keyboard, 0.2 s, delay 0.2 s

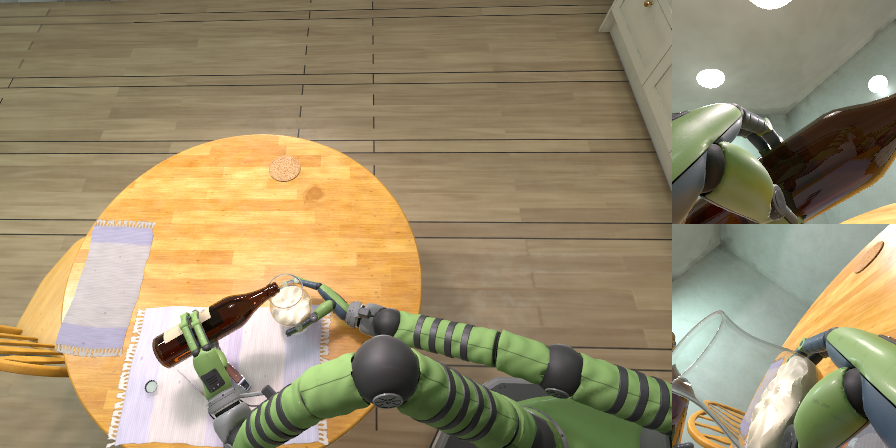R -170 1068 350, -95 3 -31, -31 0 95, 91, tips 15 -9 147, 23 100 144, 5 95 144. L -334 964 281, -40 42 81, 30 90 -32, 77, tips 15 7 146, 23 -85 144, 6 -85 144. Camera 1152, -4 87 49, 100 5 0

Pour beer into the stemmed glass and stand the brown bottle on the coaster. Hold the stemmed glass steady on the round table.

R> x15 L> r5 k1 j2 x15 thumb 0 -7 -1
